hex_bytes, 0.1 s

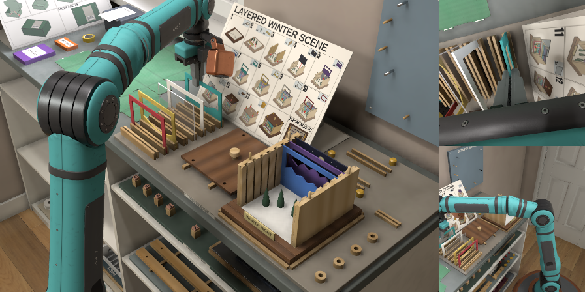R -64 758 1363, 0 100 0, 76 0 65, 2. Base. Camera 875, 0 58 81, 100 1 0

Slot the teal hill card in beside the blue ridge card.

7F78027A6800800800FFF800800800
